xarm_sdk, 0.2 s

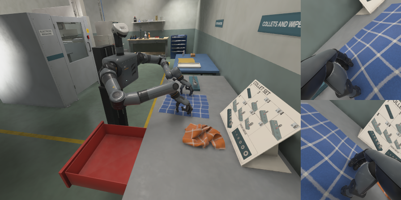R 605 -96 868, -1 0 -100, 98 18 -1, 58, tips 17 10 124, 27 84 125, 6 84 124, -13 40 67. L 563 202 867, 0 0 -100, -100 -8 0, 58, tips 17 -9 124, 27 -84 125, 6 -84 125, -13 -40 67. Base. Camera 764 -947 1430, -39 79 -48, 91 42 -5
right.set_servo_cartesian([604.8, -96.4, 868.3, -179.4, -0.2, 100.4])
right.set_gripper_position(511)
right.move_thumb(16.9, 9.5, 123.7)
right.move_index(26.9, 83.9, 124.9)
right.move_middle(5.6, 83.7, 124.4)
right.move_ring(-13.1, 40.3, 66.8)
left.set_servo_cartesian([562.6, 202.5, 867.1, 179.9, -0.2, -85.2])
left.set_gripper_position(516)
left.move_thumb(16.7, -9.0, 123.7)
left.move_index(26.9, -83.7, 124.9)
left.move_middle(5.6, -83.9, 124.7)
left.move_ring(-13.1, -40.5, 66.6)
base.move(0.0, 0.0, 0.0)

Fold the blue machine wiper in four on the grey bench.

right.set_servo_cartesian([604.4, -96.5, 864.7, -179.4, -0.2, 100.4])
right.set_gripper_position(510)
right.move_thumb(17.0, 9.8, 123.8)
right.move_index(27.0, 83.2, 124.9)
right.move_middle(5.6, 83.9, 124.4)
right.move_ring(-13.1, 40.7, 66.7)
left.set_servo_cartesian([562.6, 202.4, 863.1, 179.9, -0.2, -85.2])
left.set_gripper_position(519)
left.move_thumb(16.7, -8.8, 123.7)
left.move_index(26.9, -83.1, 124.9)
left.move_middle(5.6, -83.8, 124.8)
left.move_ring(-13.1, -40.4, 66.7)
base.move(-0.1, 0.0, 0.0)
